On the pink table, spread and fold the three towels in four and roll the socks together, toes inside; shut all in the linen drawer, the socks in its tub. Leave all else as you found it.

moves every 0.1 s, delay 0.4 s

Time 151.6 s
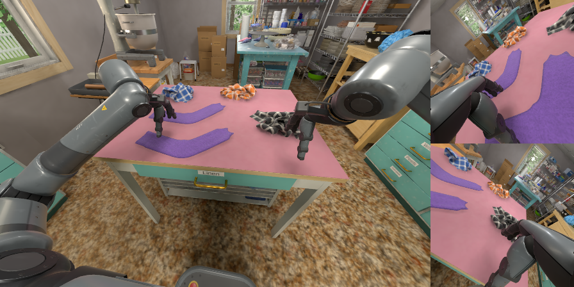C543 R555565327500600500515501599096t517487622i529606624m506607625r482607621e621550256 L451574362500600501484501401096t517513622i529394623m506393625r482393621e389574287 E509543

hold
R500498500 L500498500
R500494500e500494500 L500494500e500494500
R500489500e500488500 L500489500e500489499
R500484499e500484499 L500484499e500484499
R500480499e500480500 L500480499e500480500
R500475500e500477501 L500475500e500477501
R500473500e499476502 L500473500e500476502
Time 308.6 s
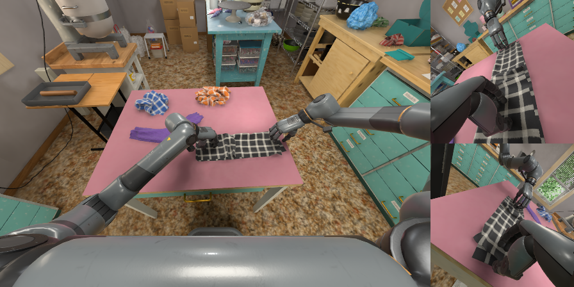C554 R574634355497600500400497494030t517524623i526570625m506570624r485570621e609541288 L490637349503600501413503450030t517477623i526430625m506430625r485430621e413606270 E500554

R497508500
R498507500
R498506500
R498506500
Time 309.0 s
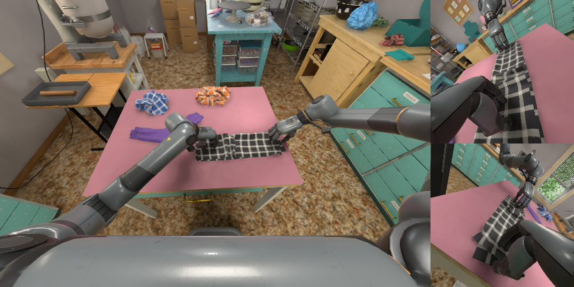C554 R573636355497600500400497494030t517524623i526570625m506570624r485570621e609542288 L490637349503600501413503450030t517477623i526430625m506430625r485430621e413606270 E500554

hold
R499505500
R499504500t500502500
Ri500502500
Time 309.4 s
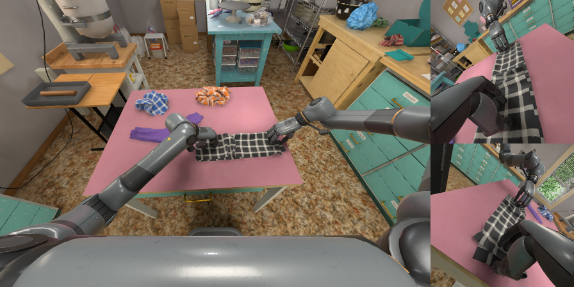C554 R573637356497600500400497494030t517523623i526569624m506570624r485570621e608543289 L490637349503600501413503450030t517476623i526430625m506430625r485430621e413606270 E500554

R499503500i500503501
Lt501501501
Rt500503500m500500501
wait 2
Rm500501500
Ri500503500
Rt500503500i500501500m500499500r500499500
Rt500504500i500498500r501494500
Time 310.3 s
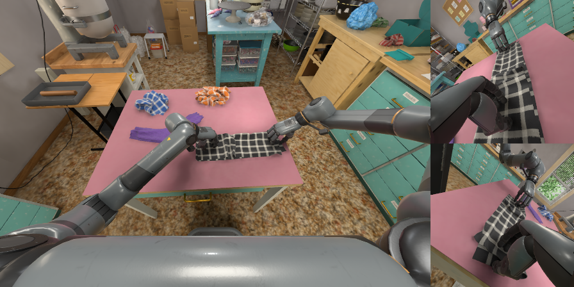C554 R573637356497600500400497494030t517524624i526569625m506570625r485570621e608543289 L490637349503600501413503450030t517476624i526430625m506430625r485430621e413606270 E500554

R499503500t500509498i500495499m500497499r501493500
Rt501514497i499492499m500496499 Lt501501500
Rr500497500
Rt502513496i499491498m500495499
R501503500t501509497m500496499r500498500 Lt500501500
Rt500503500i500495499r500497500
R501503500t499497502i500500501m500499500
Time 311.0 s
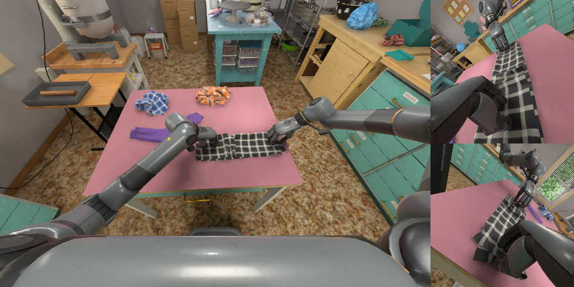C554 R572637355497600500400497494016t517533622i525565624m506566624r486563621e608543289 L490637349503600501413503450030t517476624i526430625m506430625r485430621e413606270 E500554

Rt499494503i500501501m500500501r500498500 L499502500
Rm500500501r500498500 Lt500502500
Rt500496501r500499500
Rt499495501i500502501m500501501r500503500
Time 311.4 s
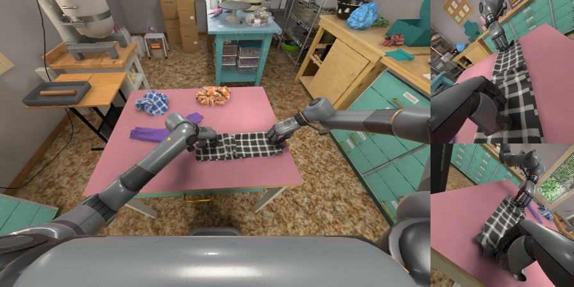C554 R572637355496600500400496494003t518541620i525559623m506562623r486560621e608543289 L490637349503600501413503450030t517476624i526430625m506430625r485430621e413606270 E500554

Rm500499501
Rt500498501i500502501m500501501r500499500
Rt500504500i500499500m500499500
Rt501509498i500497499m500498499r500497500
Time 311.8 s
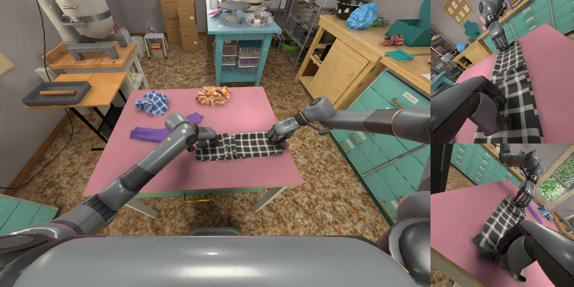C554 R572637356496600500400496494009t517536622i525560624m506563624r486559621e608543289 L490637349503600501413503450030t517476623i526430625m506430625r485430621e413606270 E500554

Rt502516495i499493498m500495499r500498500
Rt502520493i499490497m500494498r500498500
R501503500t503524488i499485494m500492497
Rt504525488i499484494m500492497r500498500
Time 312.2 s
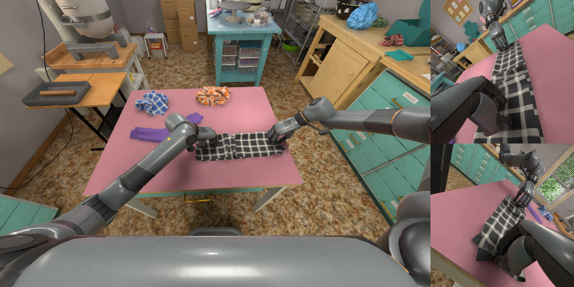C554 R572637356496600500400496494011t517534623i525560624m506563624r486559621e608543289 L490637349503600501413503450030t517476623i526430625m506430625r485430621e413606270 E500554

Rt504524487i499483493
Rt504524487m500492497
Rt505525487i499482493m500491497r500499500
Rr500499500 Lt500502501
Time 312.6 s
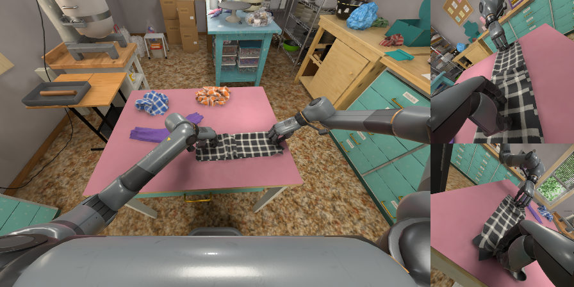C554 R572637356496600500400496494000t517543621i525558624m506559623r487556621e608543289 L490637349503600501413503450030t517476623i526430625m506430625r485430621e413606270 E500554

R500504499t505525487
Rt505526487i498481492m500491496r500498500
hold
Lt500503500
Rm500490496
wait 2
R501502500499500500500
R501500500499500501500
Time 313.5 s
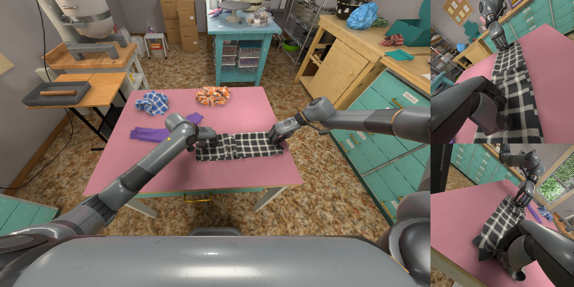C554 R572637356496600501400496494000t516543621i525558624m506558624r487553621e608543289 L490637349503600501413503450030t517476623i526430625m506430625r485430621e413606270 E500554

R501496500499500502500
R502493500499500503500t505527486
R503491500499500504500r500499500
R504490501499500505500
R506490501499500505500
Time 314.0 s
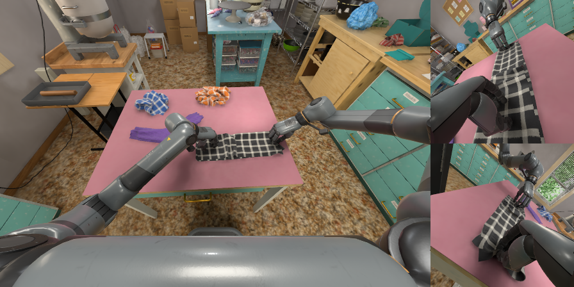C554 R572636355495600500400495494000t516544621i524558624m506558624r487553621e608543289 L490637349503600501413503450030t517477623i526430625m506430625r485430621e413606269 E500554

R507491501500500506500i498480491
R508492501500500506500 Lt499503501
R509493501499500506500
R508495501499500505500
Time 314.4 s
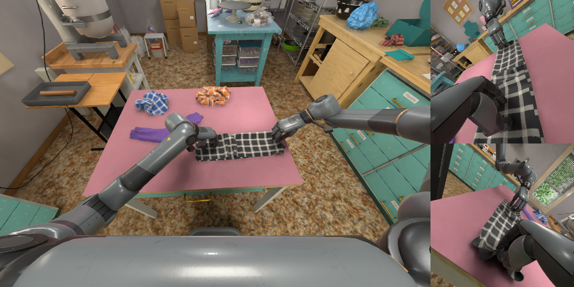C554 R574632355488599498401487494000t516544621i524558624m506559624r487552621e609543288 L490637349503600501413503450030t517477623i526430625m506430625r485430621e413606269 E500554

R507497501500500505500
R506498501
R504498500499500502500 Lt500502500
Rm500489495
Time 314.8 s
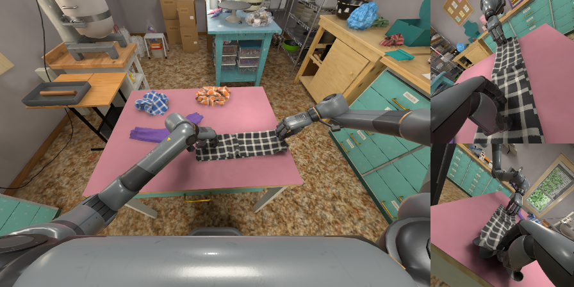C554 R578629356479598498403478494000t516544621i524558624m506559624r487552621e610545287 L490637349503600501413503450030t517477624i526430625m506430625r485430621e413606270 E500554

hold
hold
R501500501
R500497501 L499500500
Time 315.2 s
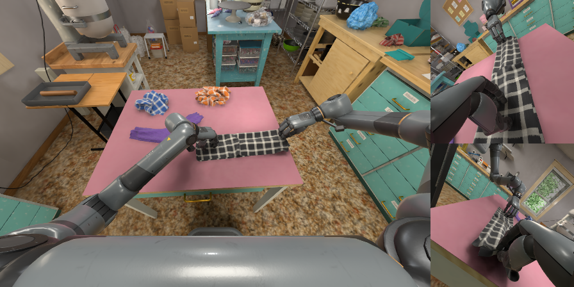C554 R579628356475597497403475494000t516544621i524558624m506559625r487552621e610546287 L490637349503600501413503450030t517476624i526430625m506430625r485430621e413606270 E500554

R497491500 L499495500
R494483499 L498487500501499500500
R491476497 L496479500501499499500t500500499
R489470496 L494475499500499499500t500499500
R487466496 L492472499500498499500
R484464497500501501500 L490473499501498499500t500499500
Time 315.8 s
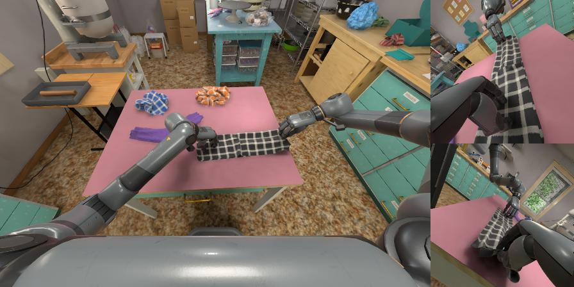C555 R578625356475597497403475494000t516544621i524558624m506559625r487552621e610544286 L490635349503600501414503450032t517478624i526430625m506430625r485430621e412606269 E500554

R482464497 L488475499501498499500
R482465496e502481492 L486478498501498500500
R481465495 L482481498500497500500
R480465495500500501500 L479482498500497499500
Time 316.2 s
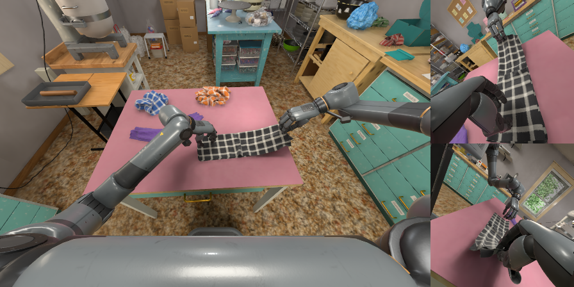C555 R573612354475597498403475495000t515544621i524558624m506559625r487552621e613535281 L487624348504600502415505448031t517477624i526430625m506430625r485430621e409604271 E500554

R479466495 L474483497501496499500
R479467495500500502500 L471484497501495499500
R479467494 L467486496501495499500
R478468494500500502500 L465486496501495499500e488498483
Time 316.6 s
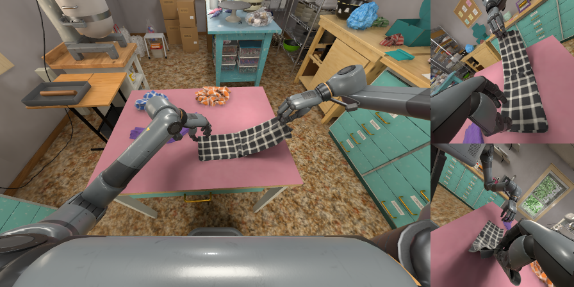C555 R565596352475597498403475495000t515544621i524558624m506559625r487552621e614528277 L480615348505600504417506444030t517477623i526430625m506430625r485430621e405602269 E500554

R478469495500500503500 L464487495500495499500
R479470495499501503500 L462488495500494499500
R479472494499501503500 L462488496501494499500
R479474494500500503500 L462489495501494499500
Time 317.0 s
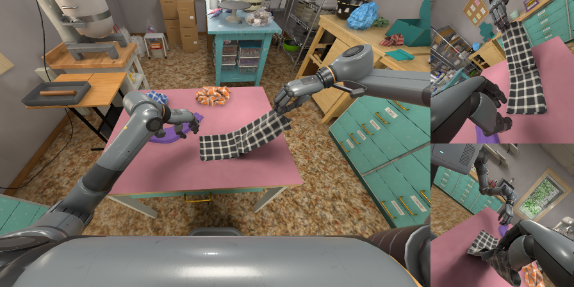C555 R556581350473596498404473495000t515544621i524558624m506559625r487552621e615524274 L466608346506600506421509439030t517477623i526430625m506430625r485430621e399601262 E500554

R479475495500500503500 L462490495500494499500
R479475495500500503500 L461491495500495500500
R478476495500500503500e497491500 L461492495501495500500e495499484
R478478495 L462492495501494499500
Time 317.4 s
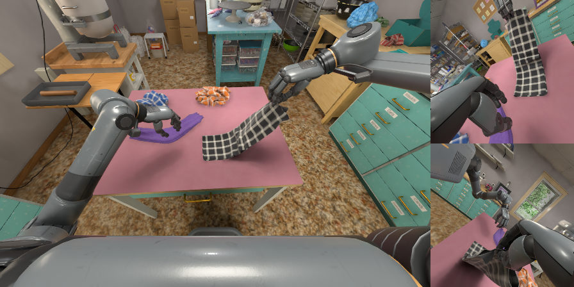C555 R546568347469595498405469496000t515544621i524558624m506559625r487552621e615521272 L450602344508599508427511432030t517477623i526430625m506430625r485430621e394599253 E500554

R478479494500500502500 L462492494500494499500
R478479494500501503500 L461493494500494500500
R477480495500501503500 L461493494501494500500
R481485496500500502500 L469494495501495499500
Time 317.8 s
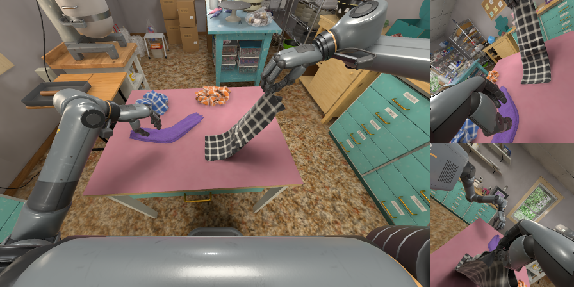C555 R536557345466594498406466496000t515544621i524558624m506559625r487552621e613518273 L432598342508599510433513427030t517477623i526430625m506430625r485430621e391598246 E500554

R491493498 L485498497
R498498500500500501500
L501500501
hold
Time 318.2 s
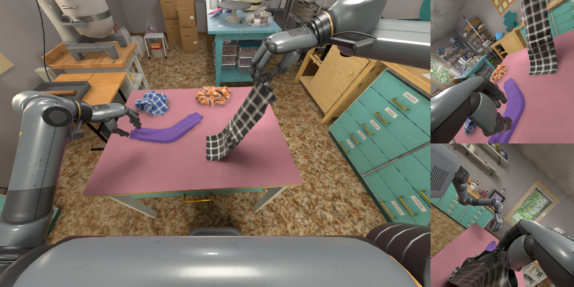C554 R526549343463593498407463497000t515544621i524558624m506559625r487552621e612516274 L416595339509599512441515421030t517477623i526430625m506430625r485430621e389597240 E500554

hold
R498498499 L497499499
R489492497500500501500 L483497497500498500500
R479486495500500502500 L468495494501495500500
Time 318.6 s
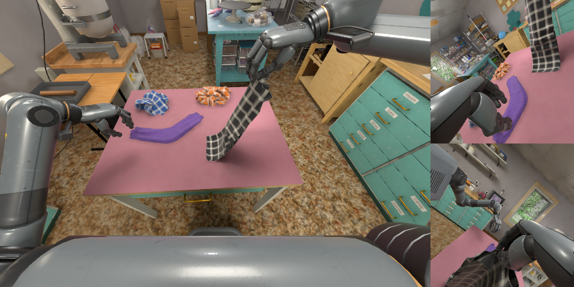C555 R525548342462592498408462497000t515544621i524558624m506559625r487552621e612516274 L413594339509599512441515420030t517477623i526430625m506430625r485430621e389597240 E500554

R473483494500500502500 L461495492501494499500
R470484494500500502500 L460495492501494499500
R468485494500500502500 L461495492501494499500
R468487494500500502500 L462495492501494500500
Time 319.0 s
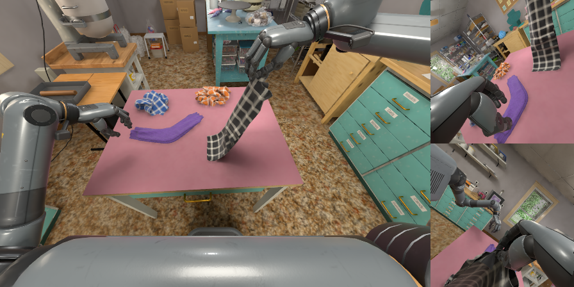C555 R522545341461592497408461497000t515544621i524558624m506559625r487552621e611515275 L408593338509599512443515419030t517477623i526430625m506430625r485430621e389597238 E500554

R466487493500500503500e489491510 L462495491501494500500
R464487493 L462496490501494500500e500499497
R462488494501501502500 L463496490501494499500
R462489494 L465496490501494499500
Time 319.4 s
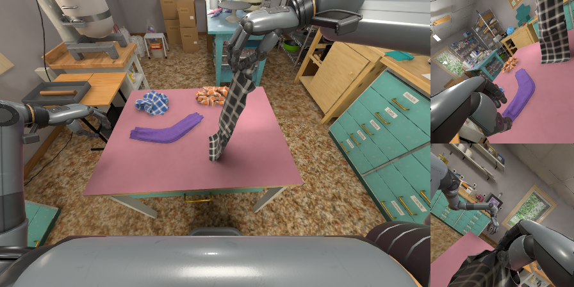C555 R508538339459591497409459497000t515545621i524558624m506559625r487552621e607512280 L391591335509598515451518414030t517477623i526430625m506430625r485430621e388596235 E500554

R462490494500500502500 L466497490501494500500
R462490494 L467497489501494500500
R462491495500500502500 L469497489501495500500
R462492495500500503500 L470497489501495500500
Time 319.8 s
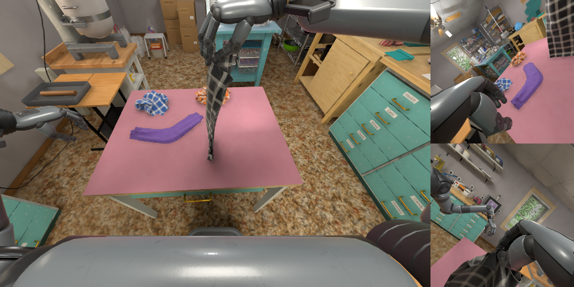C554 R492533336456590498410456497000t515545621i524558624m506559625r487552621e600508286 L374589331509598518460520411030t517477623i526430625m506430625r485430621e388595233 E500554

R462493494 L470497489501495500500
R462493495 L471498488501495500500
R461494495501500502500 L472498488501495500500
R461495495 L472498488501495500500
